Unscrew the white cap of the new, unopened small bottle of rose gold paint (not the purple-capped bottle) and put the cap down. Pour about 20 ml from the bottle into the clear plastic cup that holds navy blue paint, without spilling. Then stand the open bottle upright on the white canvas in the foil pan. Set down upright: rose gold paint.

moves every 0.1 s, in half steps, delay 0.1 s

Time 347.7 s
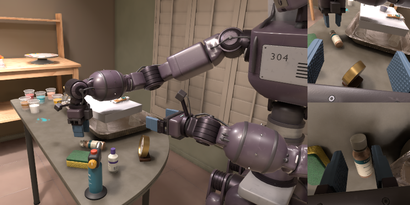C518 R435599465506600499515500599038e501550518 L507566437422507563563500578094e626571383

R497536500
R497544500
R500546500500502500500
R501542498
R500532500500500500500
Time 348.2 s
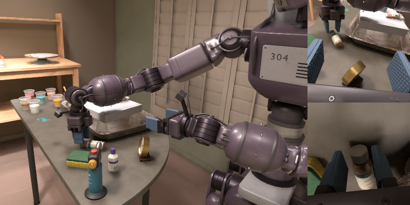C518 R434608465507600499516500599038e502553515 L507566437422507563563500578094e626571383

R499524502
R500514500
hold
hold
R500500500500500500484
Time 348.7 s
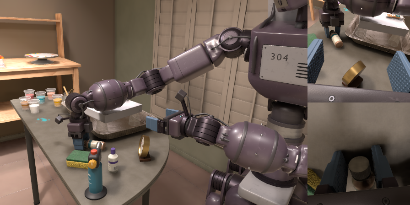C518 R434612465507600499516500599038e502554513 L507566437422507563563500578094e626571383

hold
hold
hold
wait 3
R494498498
R487498494
